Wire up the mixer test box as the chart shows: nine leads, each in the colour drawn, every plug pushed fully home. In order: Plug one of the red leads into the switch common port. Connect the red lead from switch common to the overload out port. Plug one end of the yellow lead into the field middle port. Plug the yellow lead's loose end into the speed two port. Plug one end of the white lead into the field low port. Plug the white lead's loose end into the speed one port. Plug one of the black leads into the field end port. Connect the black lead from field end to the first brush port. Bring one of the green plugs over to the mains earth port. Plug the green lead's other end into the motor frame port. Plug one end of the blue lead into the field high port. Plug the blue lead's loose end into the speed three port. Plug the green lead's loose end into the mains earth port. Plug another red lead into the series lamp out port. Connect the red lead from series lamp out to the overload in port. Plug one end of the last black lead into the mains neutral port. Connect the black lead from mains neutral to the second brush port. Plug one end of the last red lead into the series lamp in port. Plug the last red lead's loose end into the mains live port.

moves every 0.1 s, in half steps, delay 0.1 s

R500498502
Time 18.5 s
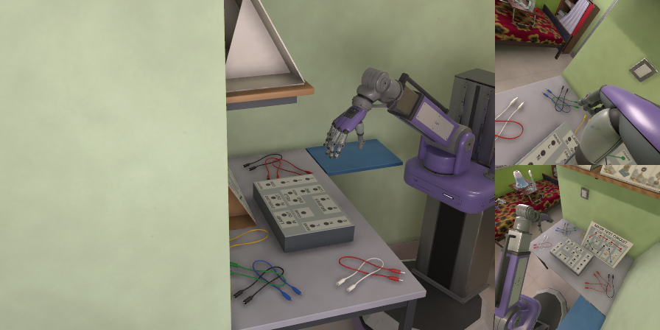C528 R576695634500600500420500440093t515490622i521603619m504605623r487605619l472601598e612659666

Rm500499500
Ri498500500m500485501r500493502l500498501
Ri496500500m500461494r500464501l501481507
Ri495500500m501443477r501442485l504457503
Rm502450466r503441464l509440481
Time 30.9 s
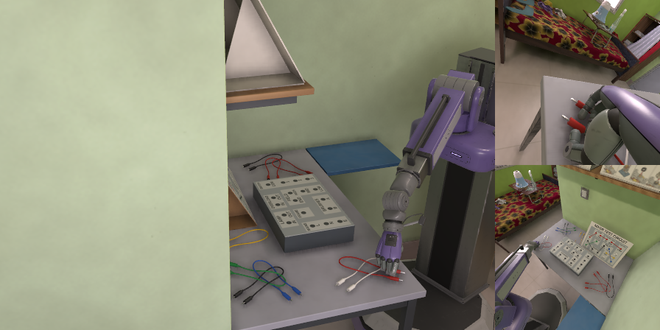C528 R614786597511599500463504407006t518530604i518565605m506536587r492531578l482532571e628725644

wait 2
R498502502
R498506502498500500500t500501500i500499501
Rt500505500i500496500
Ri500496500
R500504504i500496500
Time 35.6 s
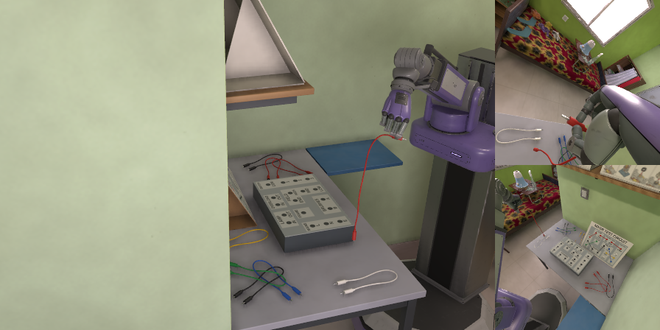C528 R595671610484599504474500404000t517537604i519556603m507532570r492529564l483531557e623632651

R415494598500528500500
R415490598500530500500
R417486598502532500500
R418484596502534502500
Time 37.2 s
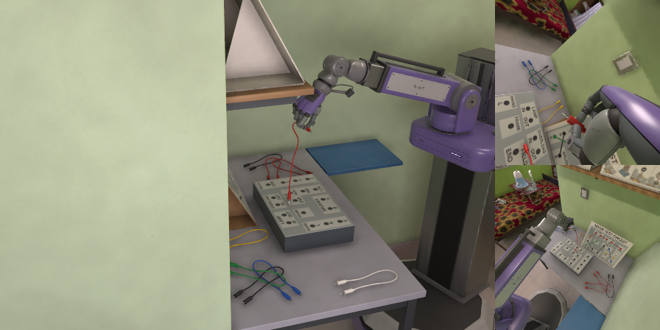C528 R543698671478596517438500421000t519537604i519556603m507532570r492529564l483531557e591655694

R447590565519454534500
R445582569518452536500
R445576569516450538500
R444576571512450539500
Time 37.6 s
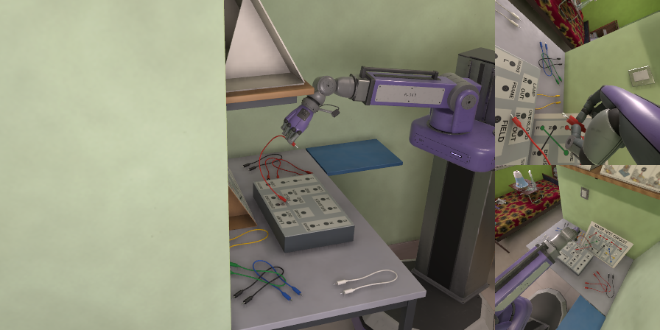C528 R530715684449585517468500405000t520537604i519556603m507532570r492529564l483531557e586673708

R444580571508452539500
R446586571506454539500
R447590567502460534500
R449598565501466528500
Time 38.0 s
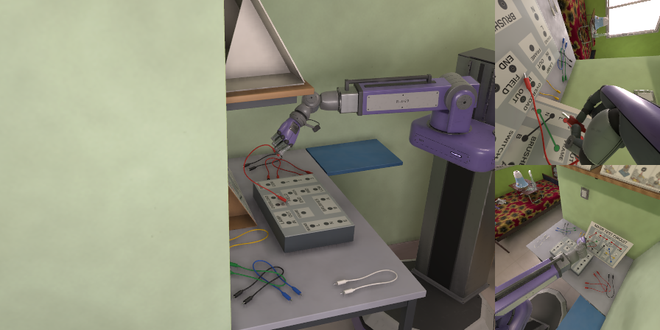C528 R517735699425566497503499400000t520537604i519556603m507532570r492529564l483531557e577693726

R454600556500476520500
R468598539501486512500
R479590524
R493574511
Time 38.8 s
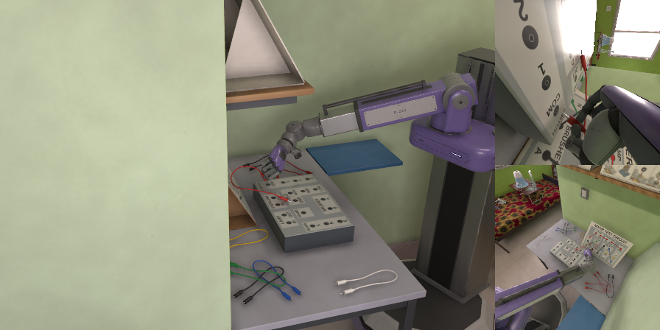C528 R510759707421560490512500401000t520537604i519556603m507532570r492529564l483531557e568719736

hold
hold
hold
hold
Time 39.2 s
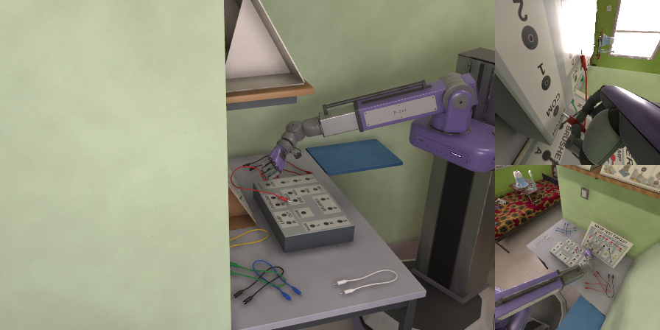C528 R510759707421560491512500401000t520537604i519556603m507532570r492529564l483531557e568718736

R500498498
hold
hold
Rt500518486i503485490
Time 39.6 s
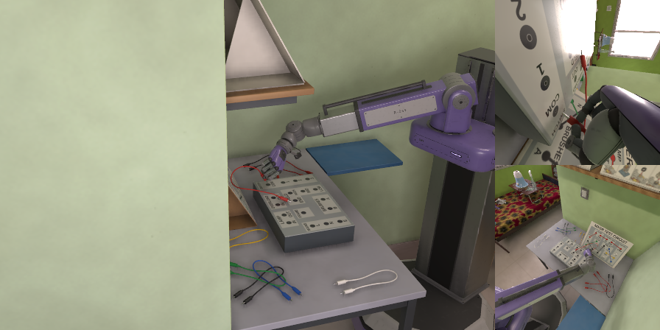C528 R510759706421560491512500401000t520537604i519556603m507532570r492529564l483531557e568718736

hold
hold
hold
hold
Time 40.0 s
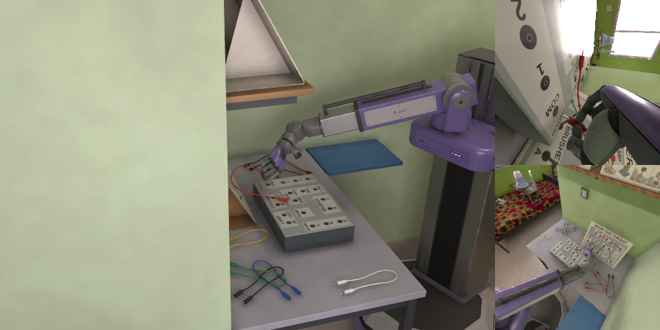C528 R510759706421560491512500401000t518538604i520557604m507533570r492529564l483531557e568718736

R502500500
R502504502
R500508504
R500510504
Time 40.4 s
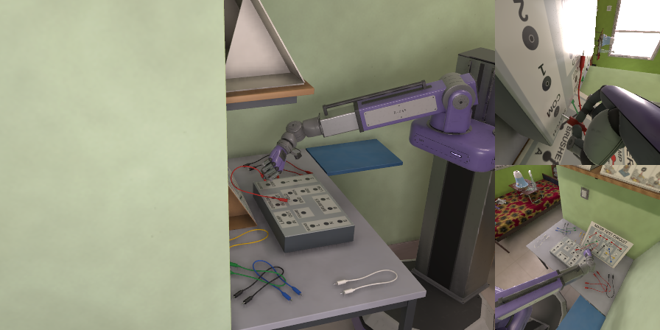C528 R510760707421560491512500401000t518538604i520557604m507533570r492529564l483531557e568719736

R500508500
R502508500
R502508500
R506504501
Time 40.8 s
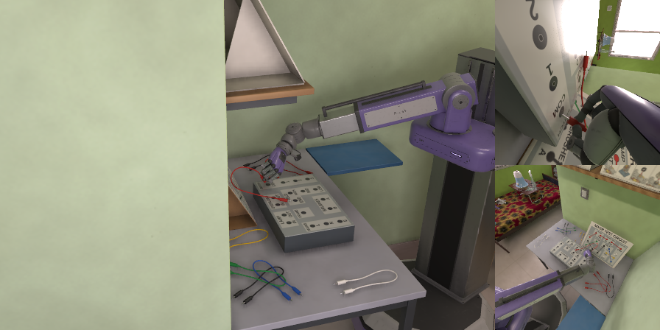C528 R510762707421560490512500401000t517538604i520557604m507533570r492529564l483531557e568721737

R510502499
R512500499
R512500501t504518485
R512500501
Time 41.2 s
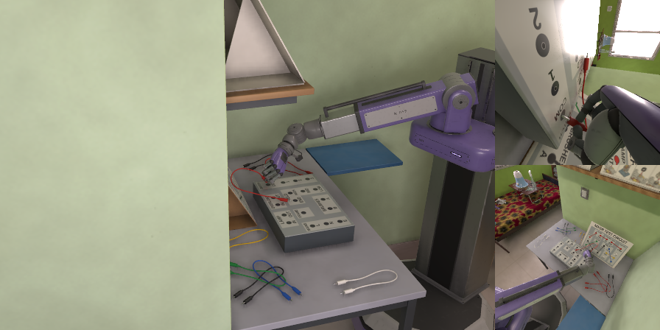C528 R512762707421560491512500401000t517538604i520557604m507533570r492529564l483531557e570721736

R512500499
R514502499
R512502499
R508502501
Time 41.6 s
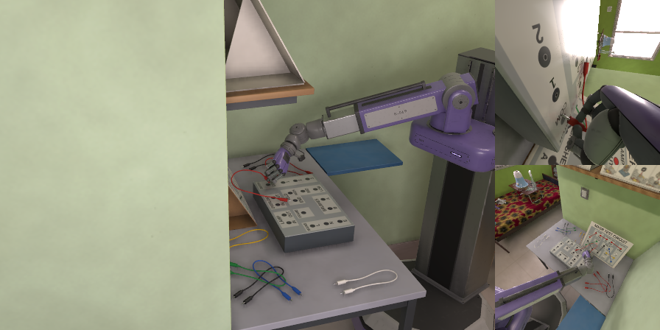C528 R514762707421560491512500401000t517538604i520557604m507533570r492529564l483531557e572721736

hold
hold
R502496500
R502492500
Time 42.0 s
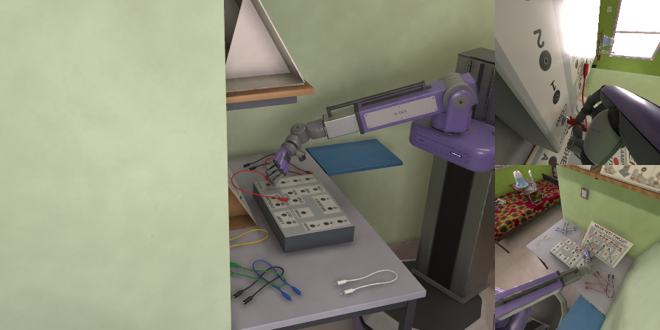C528 R515762707421561491512500401000t518538604i520557604m507533570r492529564l483531557e572721736

R502488500
R498488498
R490490497
R482494496
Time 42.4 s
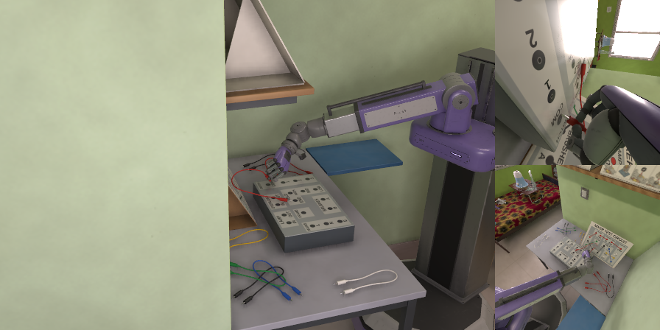C528 R514760707421560491512500401000t518538604i520557604m507533570r492529564l483531557e572719736

R478496496
R480496496
R488498499
R496498500
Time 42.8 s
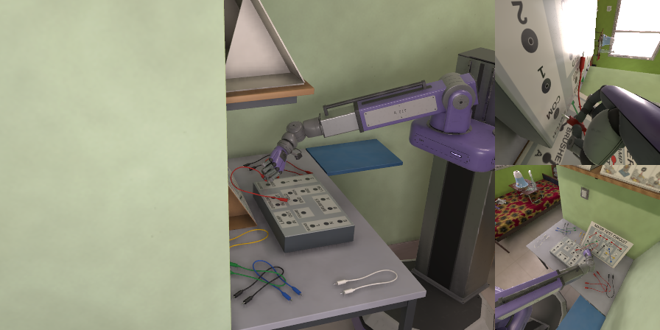C528 R510760706421560491512500401000t518538604i520557604m507533570r492529564l483531557e568719736

R500498500
hold
hold
R498504500
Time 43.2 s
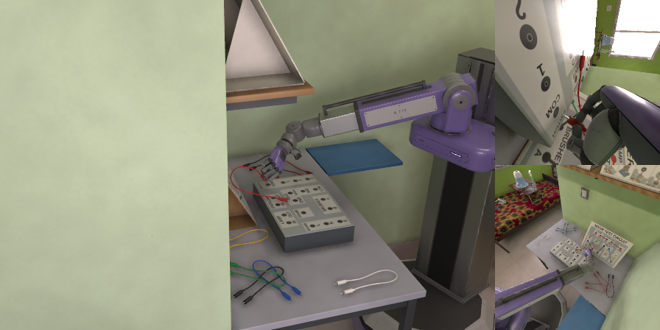C528 R510760706421560491512500401000t518538604i520557604m507533570r492529564l483531557e568719736

R498510498
R498510498
R500508500
R502508500
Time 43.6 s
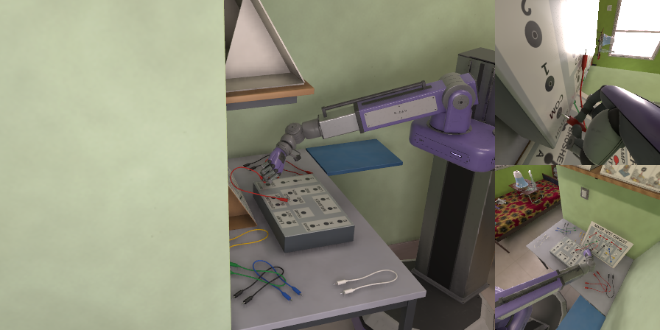C528 R509762705421560491512500401000t518538604i520557604m507533570r492529564l483531557e567721735

R502508500
R506506501
R508502503
R512502503
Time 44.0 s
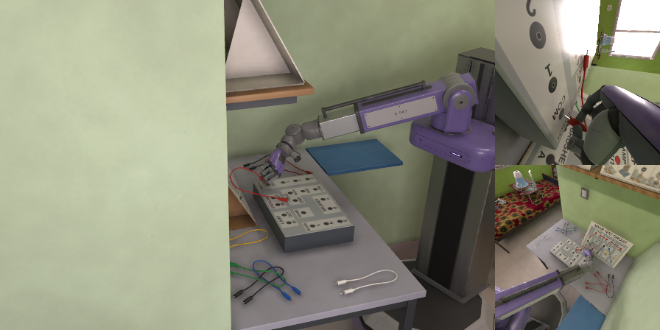C528 R510762706421561491512500401000t518538604i520557604m507533570r492529564l483531557e568721735

R512500503
R512498503t503515488i502489494m500500499l501500500
R512498503
R512500501t504517485i503487492
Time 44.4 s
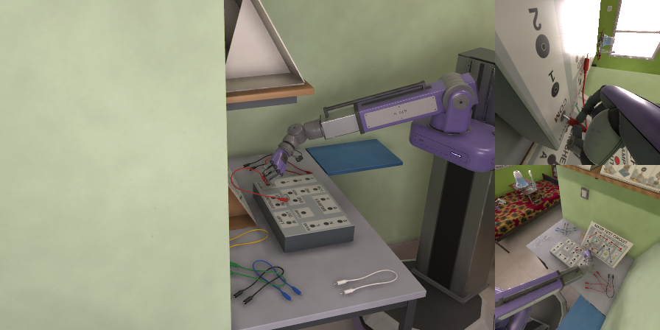C528 R512762706421560491512500401000t518538604i519557604m507532570r492529564l483531556e570721736

R514502501t504518484i504485490
R514504501
R512504501
R508504501
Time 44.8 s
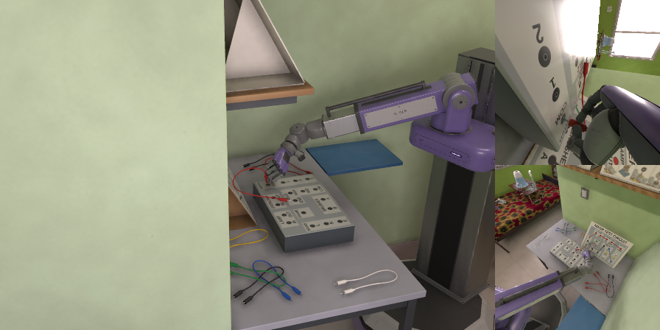C528 R514762707421560491512500401000t518538604i519557604m507532570r492529564l483531556e572721737

hold
hold
R502502498
hold
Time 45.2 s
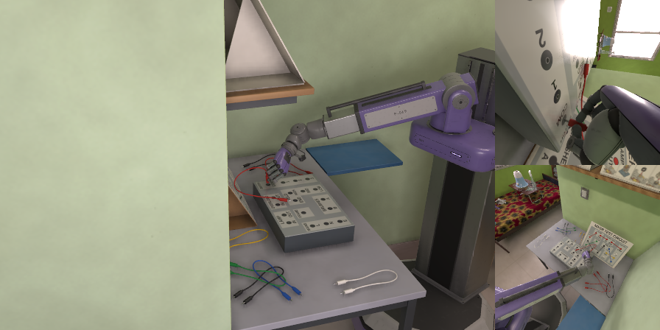C528 R515762707421560491512500401000t518538604i519557604m507532570r492529564l483531556e572721737

R502504498
R504506498
R504508500
R504508500
